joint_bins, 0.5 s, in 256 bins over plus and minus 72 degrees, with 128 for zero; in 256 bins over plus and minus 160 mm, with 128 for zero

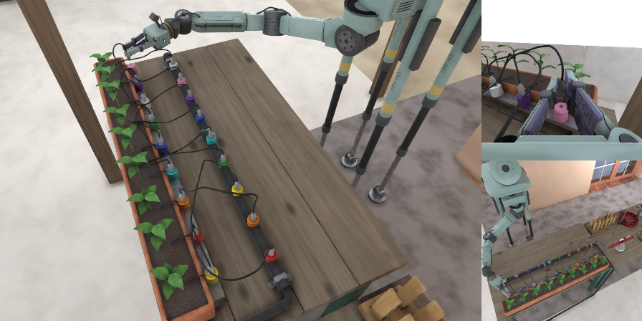R joints 73 74 -75 66 -36 33 -74, 933 -334 140, 93 36 -4, 36 -93 1, 11. Torso joints 611. Base. Camera 1014 801 841, -26 -57 -78, -91 41 0

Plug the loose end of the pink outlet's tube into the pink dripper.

128 125 128 128 127 128 126 0 128 128 128 128
